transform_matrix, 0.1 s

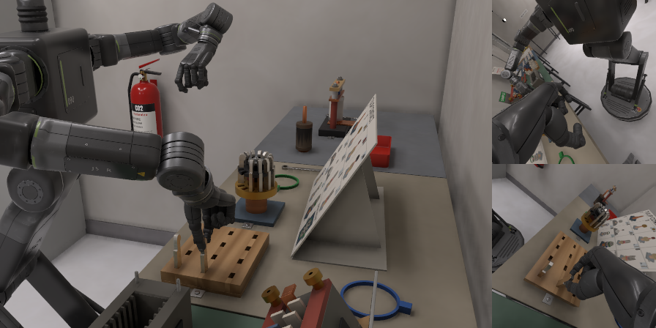R 436 -382 992, 0 0 -100, 26 96 0, 4, tips 15 33 124, 16 60 125, 7 44 72, -10 40 64, -21 39 58. L 339 169 1152, 0 0 -100, 51 86 0, 30, tips 16 -16 107, 16 -78 108, 6 -43 74, -10 -40 66, -21 -39 59. Base. Camera 554 -1136 1430, -5 93 -36, 100 5 -1
right matrix: -0.965 0.264 0.001 0.436 0.264 0.965 0.003 -0.382 0.000 0.003 -1.000 0.992; gripper: 0.004; thumb: 0.015 0.033 0.124; index: 0.016 0.060 0.125; middle: 0.007 0.044 0.072; ring: -0.010 0.040 0.064; little: -0.021 0.039 0.058
left matrix: -0.859 0.512 0.000 0.339 0.512 0.859 0.000 0.169 0.000 0.000 -1.000 1.152; gripper: 0.030; thumb: 0.016 -0.016 0.107; index: 0.016 -0.078 0.108; middle: 0.006 -0.043 0.074; ring: -0.010 -0.040 0.066; little: -0.021 -0.039 0.059
base: 0.000 0.000 0.000

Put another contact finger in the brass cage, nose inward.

right matrix: -0.965 0.264 0.001 0.437 0.264 0.965 0.004 -0.382 0.000 0.004 -1.000 0.995; gripper: 0.000; thumb: 0.017 0.050 0.118; index: 0.019 0.044 0.120; middle: 0.007 0.044 0.069; ring: -0.010 0.040 0.061; little: -0.021 0.040 0.056
left matrix: -0.859 0.513 -0.001 0.339 0.513 0.859 -0.001 0.169 0.000 -0.001 -1.000 1.152; middle: 0.006 -0.043 0.073; little: -0.021 -0.039 0.060
